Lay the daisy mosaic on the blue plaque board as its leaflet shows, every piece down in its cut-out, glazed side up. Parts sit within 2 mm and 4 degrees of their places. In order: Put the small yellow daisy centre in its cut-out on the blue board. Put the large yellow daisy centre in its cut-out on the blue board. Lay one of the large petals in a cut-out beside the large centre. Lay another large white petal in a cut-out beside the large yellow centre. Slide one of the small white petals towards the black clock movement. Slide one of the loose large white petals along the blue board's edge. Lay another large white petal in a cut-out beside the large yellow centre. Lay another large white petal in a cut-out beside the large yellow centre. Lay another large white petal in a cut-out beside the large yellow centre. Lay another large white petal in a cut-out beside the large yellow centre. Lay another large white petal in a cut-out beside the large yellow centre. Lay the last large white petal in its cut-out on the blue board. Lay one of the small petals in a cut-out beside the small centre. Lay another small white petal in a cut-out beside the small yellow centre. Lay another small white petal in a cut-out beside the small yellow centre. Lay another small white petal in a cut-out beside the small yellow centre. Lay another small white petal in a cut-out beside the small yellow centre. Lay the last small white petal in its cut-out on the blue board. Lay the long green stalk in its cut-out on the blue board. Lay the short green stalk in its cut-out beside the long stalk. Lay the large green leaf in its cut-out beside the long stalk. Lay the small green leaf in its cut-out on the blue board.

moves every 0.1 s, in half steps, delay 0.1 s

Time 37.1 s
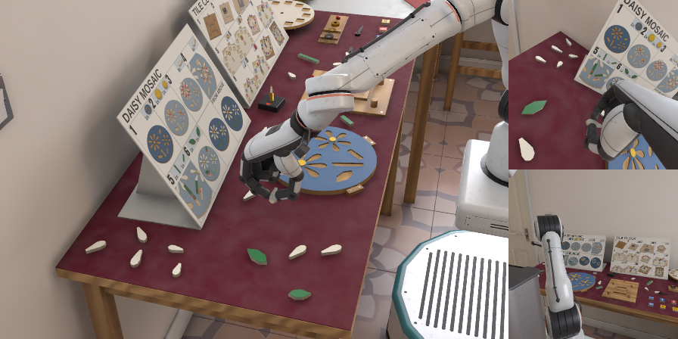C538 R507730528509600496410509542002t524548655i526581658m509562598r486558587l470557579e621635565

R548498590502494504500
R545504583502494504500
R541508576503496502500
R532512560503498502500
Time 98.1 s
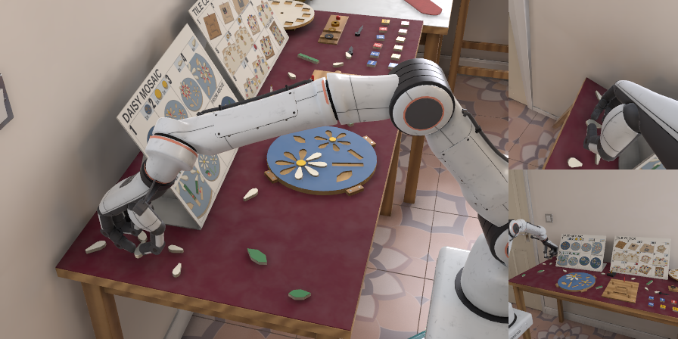C538 R439731490511599494410512541002t524548655i526581658m509562598r486557588l470557579e566642484

R602484470500518500500
R606494472500518500500
R604500488501520498500
R603498512503520499500
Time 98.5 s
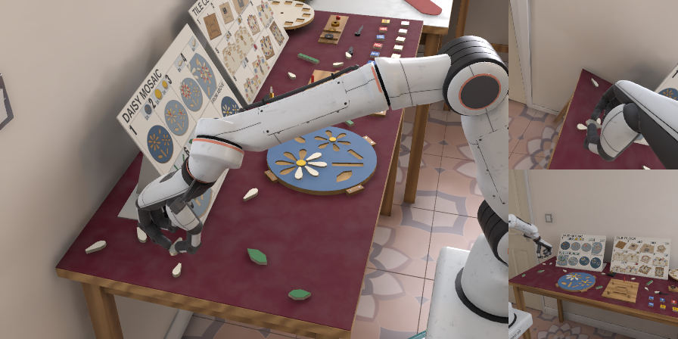C538 R459726484508599494415510552002t524548655i526581658m509562598r486557587l469557578e585632482

R589498548501520498500
R571500577501520498500
R560502593502520497500
R555500597502520497500
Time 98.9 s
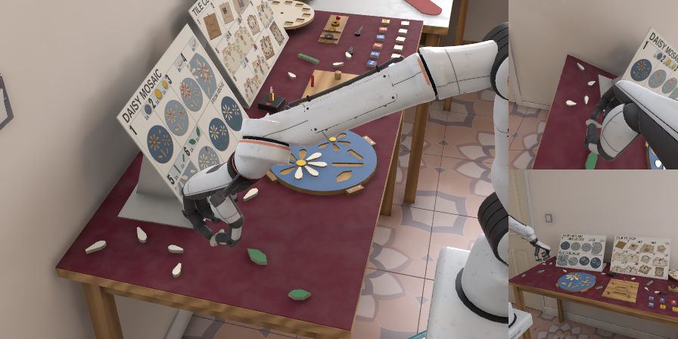C538 R478726493505600493424508565002t524548655i526581658m509562598r486557587l469557578e601627483

R554498599502518497500
R552500598503518499500
R553500596504518501500
R553500596504520501500
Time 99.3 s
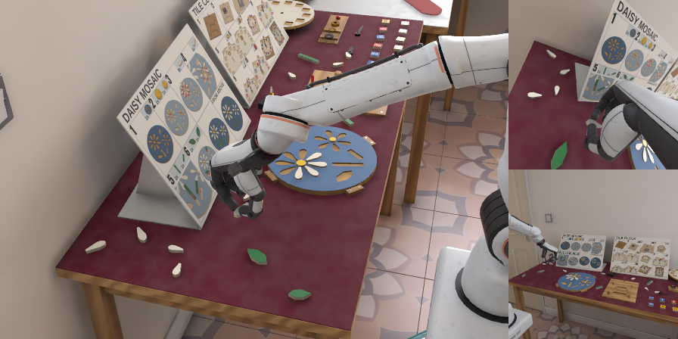C538 R489726513505600493434508574002t524548655i526581658m509562598r486557587l469557578e609626485

R553500596503520499500
R552500598504518498500
R552500598506518499500
R552502595504520501500
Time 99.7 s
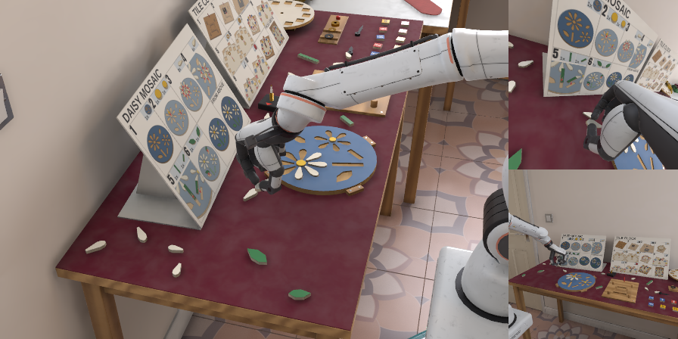C538 R500726534503600493445507583002t524548655i526581658m509562598r486557587l469557578e614625485

R551508592504518501500
R547516585504516498500
R536526565504514498500
R525532546504510501500
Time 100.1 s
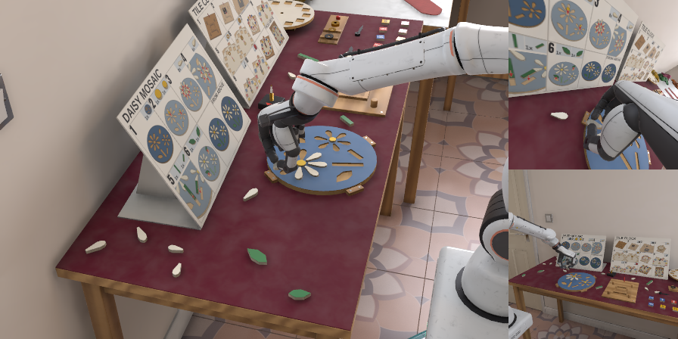C538 R510728553502600494456506589002t524548655i526581658m509562598r486557587l469557578e614625486

R515532524
R506524509503502499500
R502512501
R500504500
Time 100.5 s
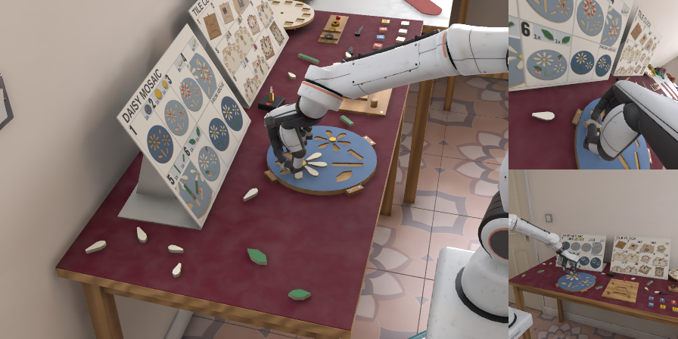C538 R513735560502600495460505591002t524548655i526581658m509562598r486557587l469557578e612626487

R502500501
hold
hold
hold
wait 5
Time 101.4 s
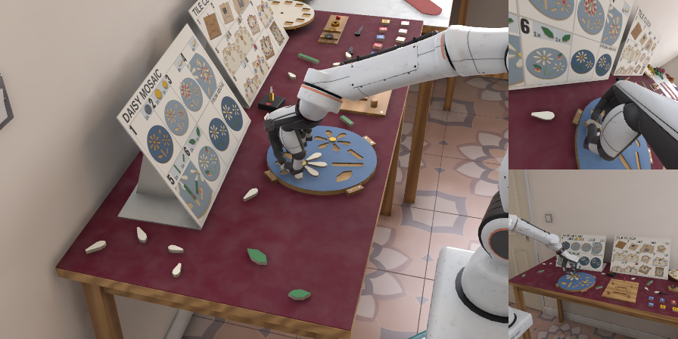C538 R513735560502600496460505591002t524548655i526581658m509562598r486557587l469557578e611626488

R500500500
hold
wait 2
R501500498503500507500
R501502498504500512500
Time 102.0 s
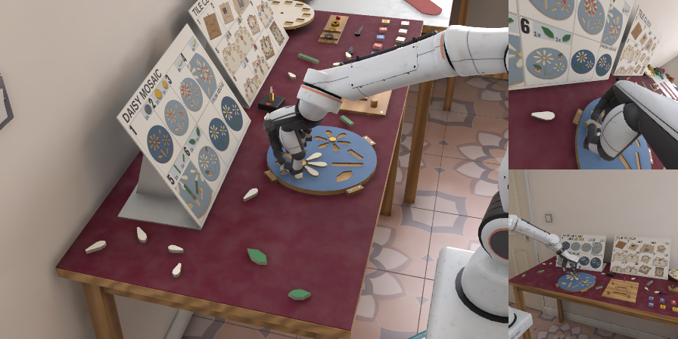C538 R513735560501600496460504591002t524548655i526581658m509562598r486557587l469557578e611626488

R504504498504500515500
R502504497505500513500
R502504497503500509500
R501504498
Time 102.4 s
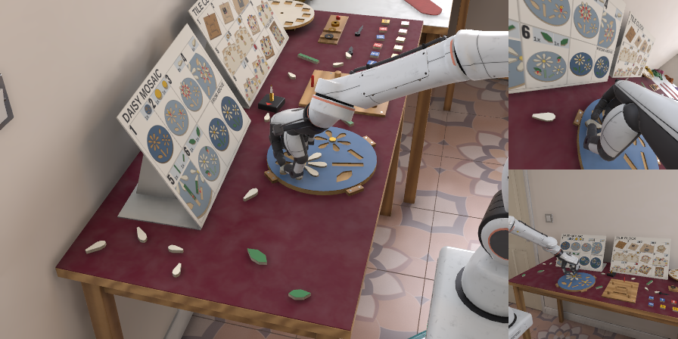C538 R513736560492600500460497591002t524548655i526581658m509562598r486557587l469557578e615625486

R500504500500500500500
R500504500
R503502499501500498500t502503498m500500499r500501499
R504500498502500497500
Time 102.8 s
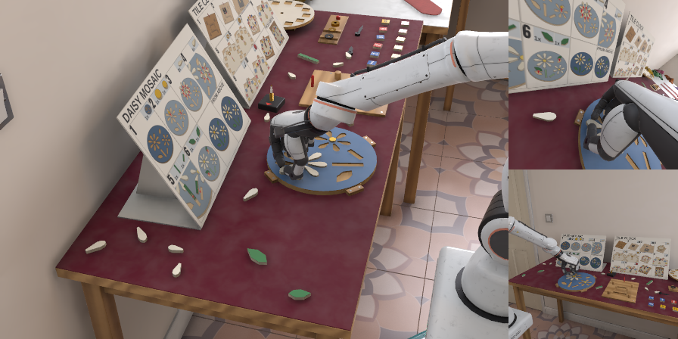C538 R513737560492600500460497591002t524548655i526581658m509562597r486558587l469557578e615625486

R501502498502500494500
R500502500503500492500
R500502500
R498500499501500498500
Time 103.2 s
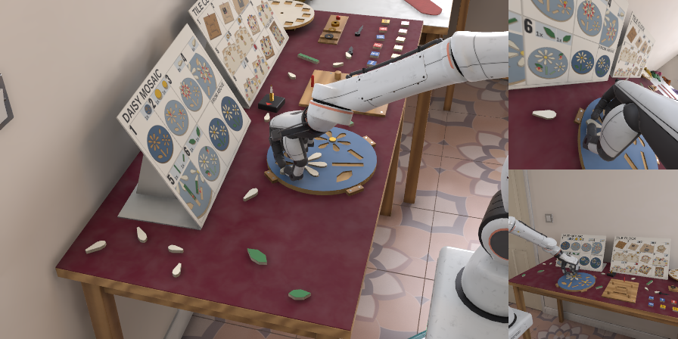C538 R513738560496600502459497591002t525548655i526581658m510562597r486558586l469557578e613625486

hold
hold
hold
R501500498500498500500t500501500i500498499
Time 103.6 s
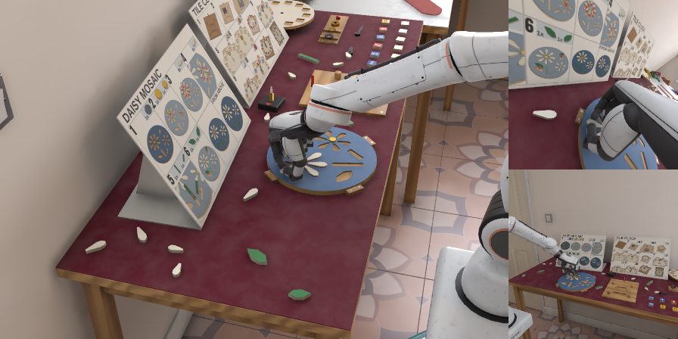C538 R513738560496600502459497591002t525548655i526581658m510562597r486558586l469557578e613625486

Rt500499500i500499500
R500498500i500501500
R500496500500502500500t500498500i500502500
R502486501t500497500i500504500m500500501
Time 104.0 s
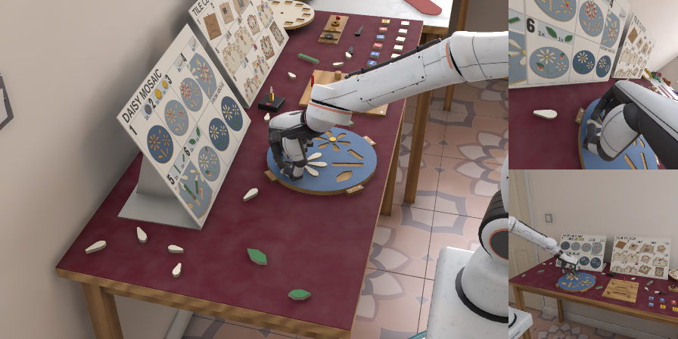C538 R513738559496600502459497591003t525547655i526581658m510562597r486558586l469557578e613625486

R503478499t500492500i499510499m500500503r500500503l500500502
R501474498t499492500i499511499m499501505r500498504l501498504
R498476496498498499500t499495500i499508499m499500506r500498504l501498504
R481480485497492498500t499499500m499500505r500500503l501499504
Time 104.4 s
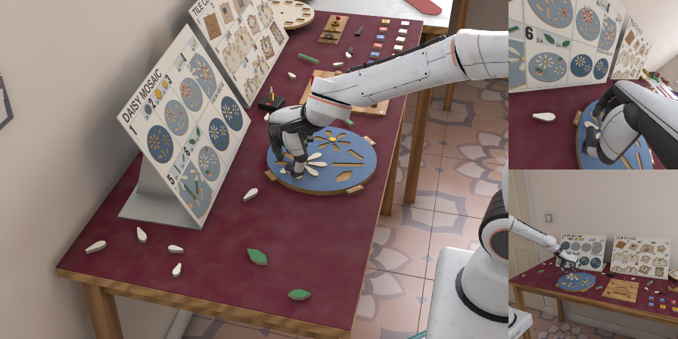C538 R513733559496600502459497591016t525540655i525592657m509562600r486557590l470556581e615625485

R462488470493484496500m500500503r500500503
R447494457489478491500t500501500m500500502
R440498450488474489500r500500502l500500501
R441504451488474492500i500499500
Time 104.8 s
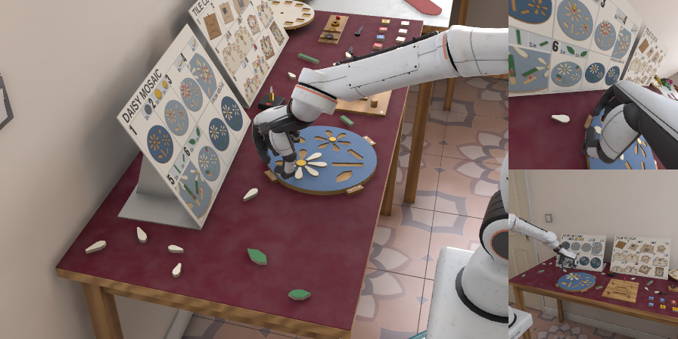C538 R504731552501600496448504585017t524540655i524594657m509562605r486557593l470555584e612626487

R450512457490478493500
R464522468493484496500
R476528479494490498500
R489524491
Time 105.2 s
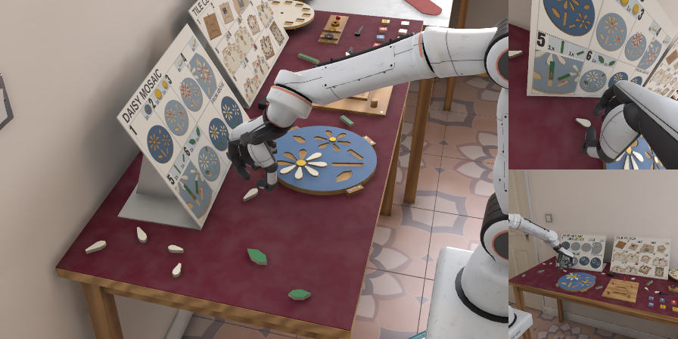C538 R495735543508599491437512576016t524540655i525593657m509562605r486557594l470555585e603627490

R498516499
R503508499499500502500
hold
hold
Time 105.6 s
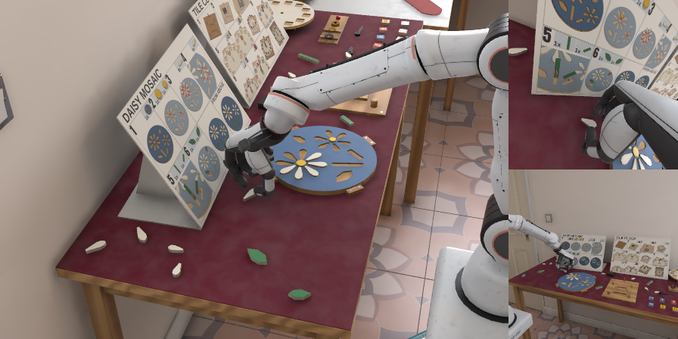C538 R494738542508599490436513575016t524540655i525593657m509562605r486557594l470555585e601627491

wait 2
R500504500t500505500i500495500
R501512498
R503514499i500495500
R503508499t500502500i501494500
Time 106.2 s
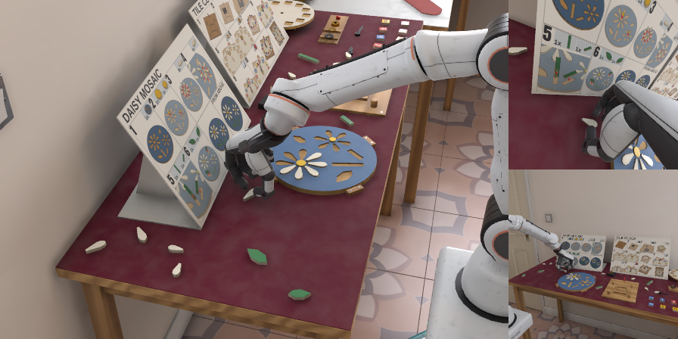C538 R494739542508599490436513576011t524543655i525590657m509562605r486557594l470555585e600627491

hold
Rt500502500i501494500
R500500500t500503500i501494500
Rt500503500i500494500
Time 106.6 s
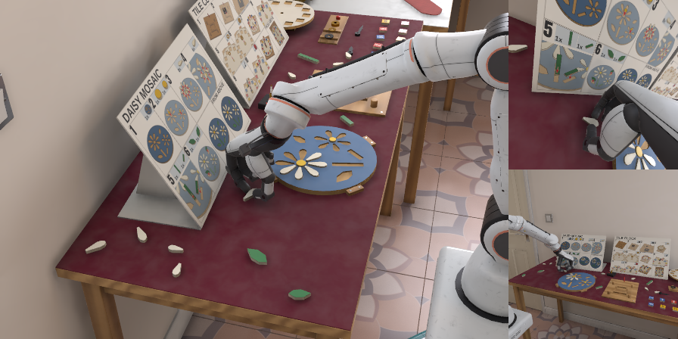C538 R494741542508599490436513576006t524546655i526584657m509562605r486557594l470555585e600627491

Rt500504500i500494500
Rt500500499i500499499
Rt500502498i500497497m500500498r500500498l500500498
R503498499m500500496r500500496l501501496
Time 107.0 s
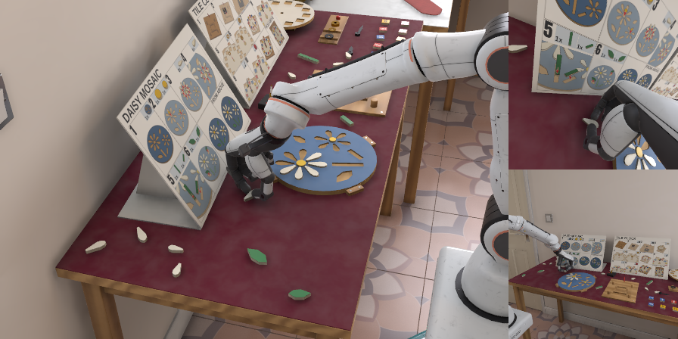C538 R494741542508599490436513576002t524547655i526580658m509562605r486557594l470555585e600627491

R503486499t500504499i500496499m500500495
R503474502m500500496r500500496l501501497
R513458513502494501500m500500496r499501497l500501497
R524450528502486501500
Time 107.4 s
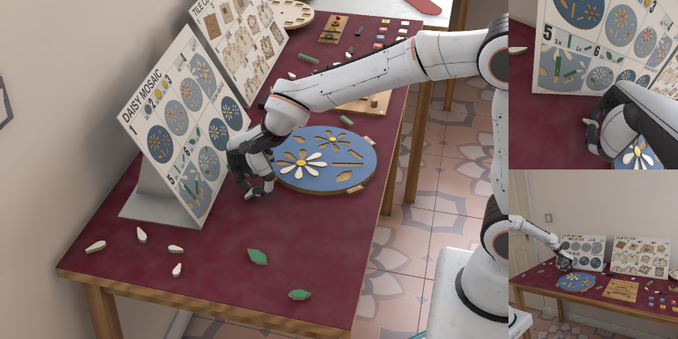C538 R494738542508599490436513576002t524547655i526580658m509562600r486557590l470556581e601627491

R539458546503476502500r499501498
R552476559502470504500
R555490561502468504500
R552496559502470504500
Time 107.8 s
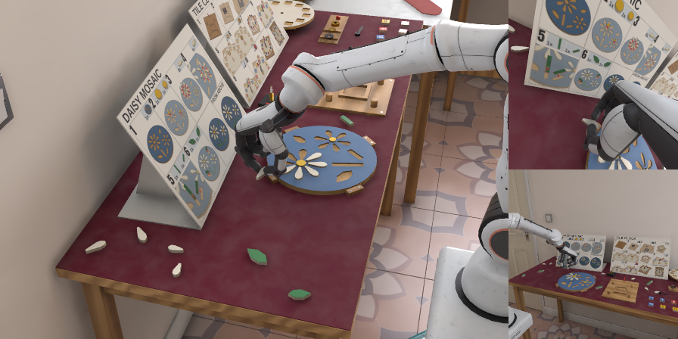C538 R501730551508599493424510564002t524547655i526580658m509562597r486558587l469557578e608626489

R551498556502472504500
R550498555502472504500
R550500555502472504500
R549504557502472504500
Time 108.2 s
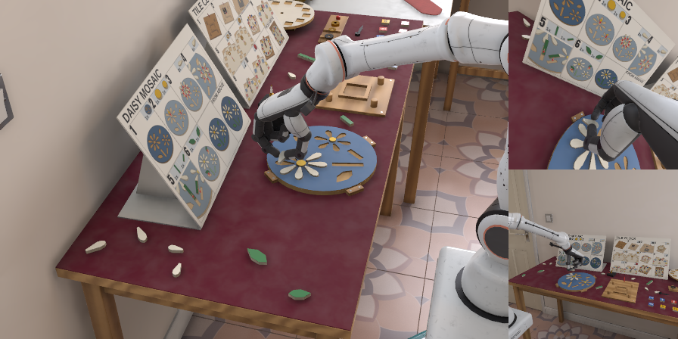C538 R512730564505600496412507546002t524547655i526580658m509562597r486558587l469557578e611626490

R546508553502474504500
R539516543503478502500
R528522531502484501500
R516522516500492500500
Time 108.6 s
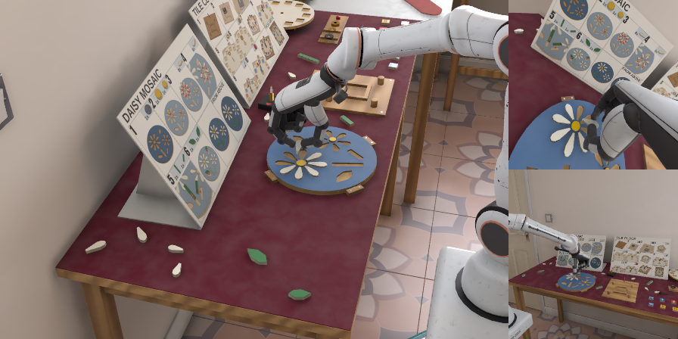C538 R521731575503600499404503528002t524547655i526580658m509562597r486558587l469557578e610626495

R507516504
R503508499
hold
hold
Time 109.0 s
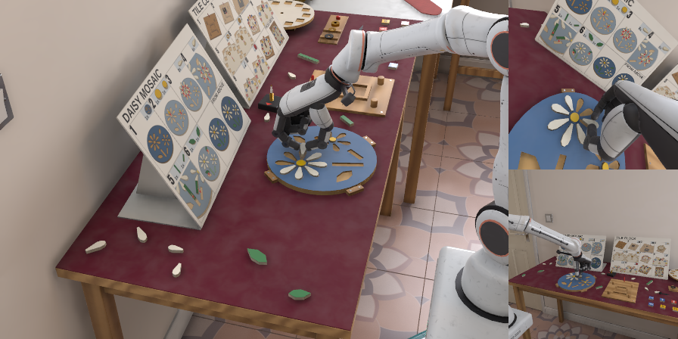C538 R523735577503600499403503525002t524547655i526580658m509562597r486558587l469557578e608627498

hold
R501498498500498500500
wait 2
R500500500
hold
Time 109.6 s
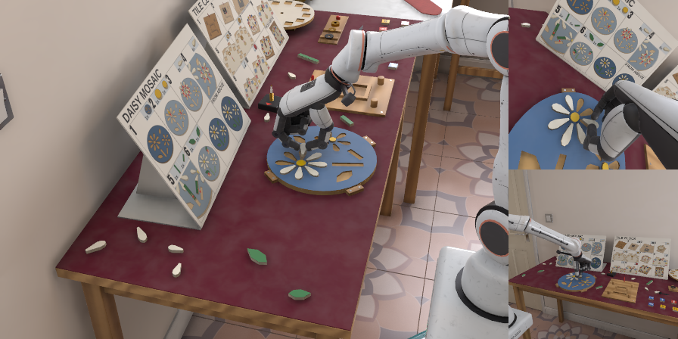C538 R523735577503600499403503524002t524547655i526580658m509562597r486558587l469557578e608627498

hold
hold
R500504500493502503500
R500508500487506505500
R500508500489504505500
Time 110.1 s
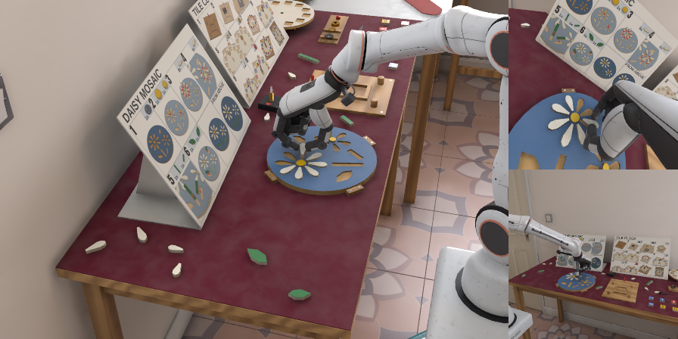C538 R523736577502600497403503525002t524547655i526580658m509562597r486558587l469557578e608627499

R500504500
R501504498499500502500
R503504499
R503502499503500499500
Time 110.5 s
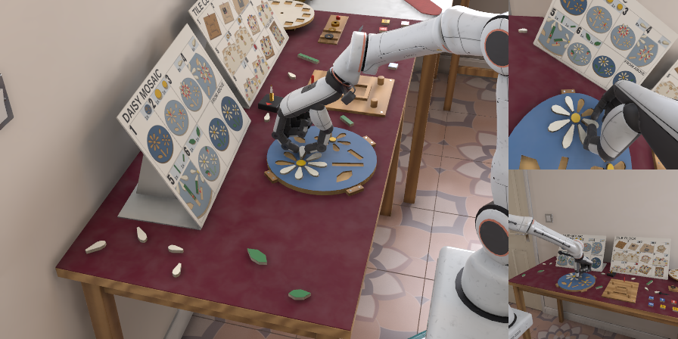C538 R523737577500600492404502526002t524547655i526580658m509562597r486558587l469557578e607628501

R503500499504500498500
R501500498506500499500
R501502498507500497500
R501502498506500499500
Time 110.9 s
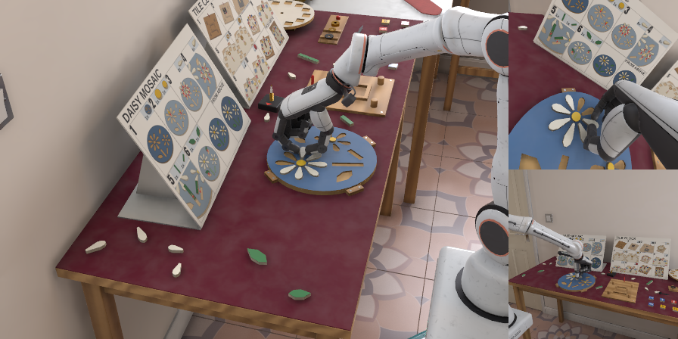C538 R523738577500600494404502526002t524547655i526580658m509562597r486558587l469557578e607627500

R501502498503500499500
hold
hold
hold
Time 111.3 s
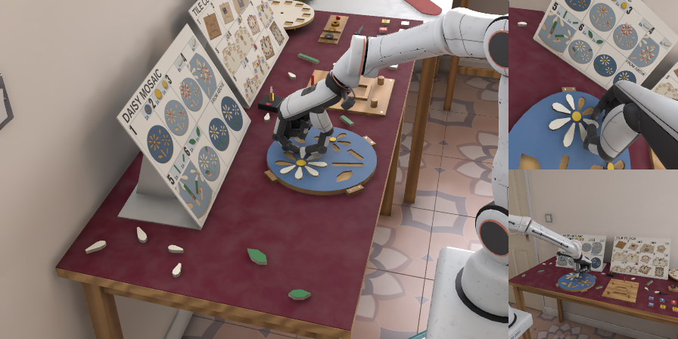C538 R523738577501600497404502527002t524547655i526580657m509562597r486558587l469557578e608627499

Rt500502499i500498499
R501500498500498500500t500499500i500499500
Ri500501500
R500498500500500500500t500498500i500502500
R500488500500502500500t500497500i499503500
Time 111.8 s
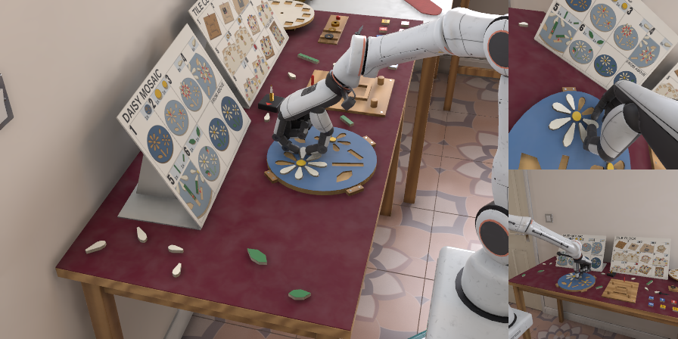C538 R523738577501600497403502526003t524546655i526580657m509562597r486558587l469557578e608627499

R501478498t500496500i499504500
R501468498t500493500i499511500m500500503r500500503l500499502
R498464496t500491501i499513499m500499504l501498504
R487458479498504499500t500494500i499510499m500499505r500498504
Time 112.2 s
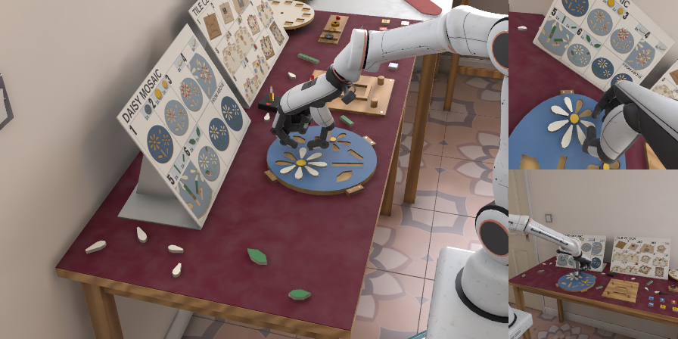C538 R523733577501600497404502527013t524541655i525588657m509562599r486558588l469557580e609627497

R476454457498508499500t500499499m500500505r500500503l501499503
R461462436498512499500m500501504r500500503l500500502
R453478420498514499500l500500502
R447492411497516501500r500500502
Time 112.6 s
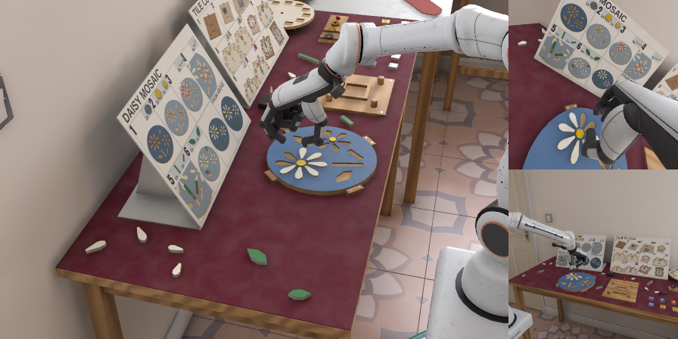C538 R517725566502600496406503533019t524538654i524595656m509561605r486557592l469555583e612626491

R445496410497516501500
R448498409496516499500
R447496411494516501500
R448498409496516502500
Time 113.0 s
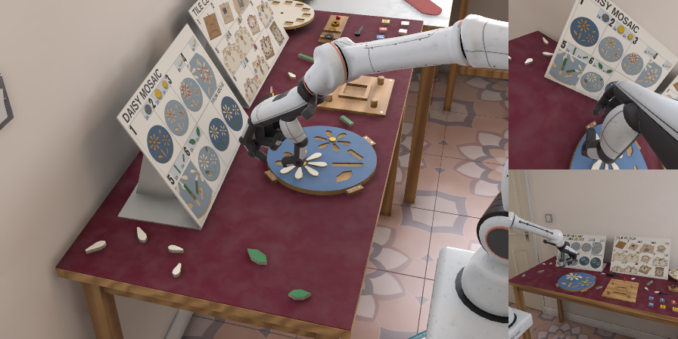C538 R505725547502600494411505545019t524538654i524595656m509562605r486557594l469555584e616625485

R448500409496516502500
R447498411496516502500
R447498411494516501500
R447500411494516501500
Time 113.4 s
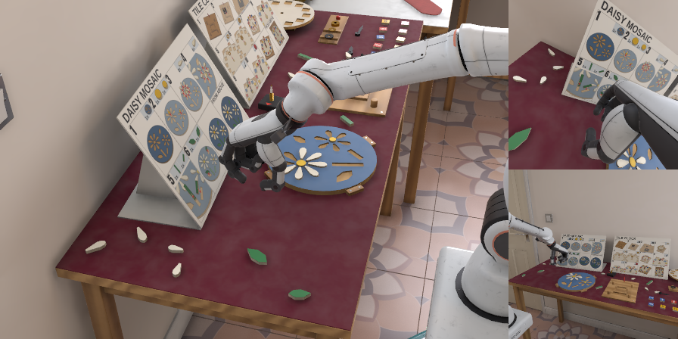C538 R493725527500600492417505555019t524538654i524595656m509562605r486557594l469555584e616625485

R447500411496516502500
R447498411495516504500
R448500412494516501500
R448500412494516501500
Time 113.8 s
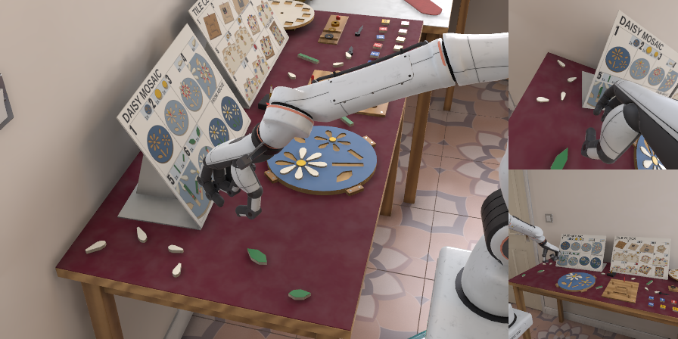C538 R480725505498599489425506566019t524538654i524595656m509562605r486557594l469555584e607626485

R448498412496516502500
R448498412496516502500
R448500412496516502500
R448500412494514501500
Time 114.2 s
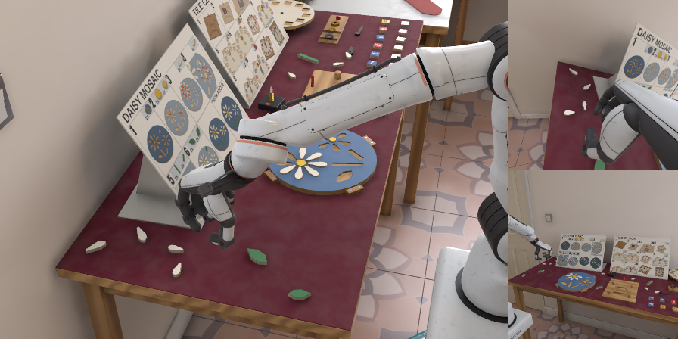C538 R470725488496599487433507574019t524538654i524595656m509562605r486557594l469555584e599627483

R447498411494514501500
R446498415496516502500
R439500425495518504500
R429500469495520504500
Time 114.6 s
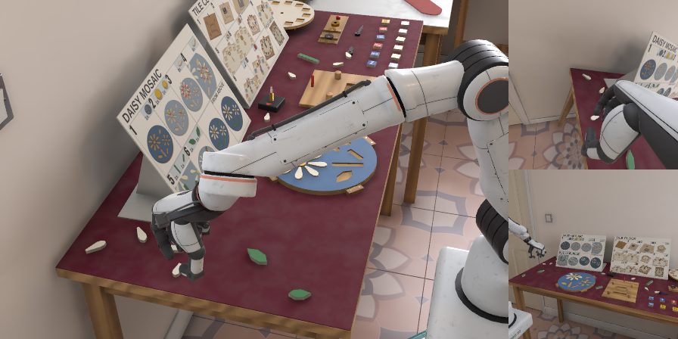C538 R458725469494599485443508582019t524538654i524595656m509562605r486557594l469555584e585632477

R420498519495520504500
R422498556495518504500
R428498572495516504500
R432498580497516505500
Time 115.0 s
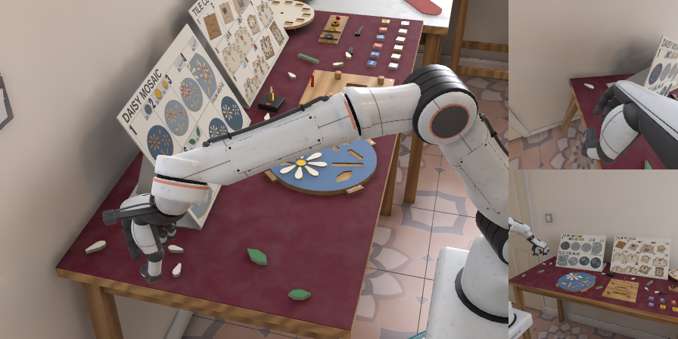C538 R441725473490598484456510589019t524538654i524595656m509562605r486557594l469555584e569641474

R434498581498516503500
R432500580498516503500
R433506578498516506500
R440520571498516506500
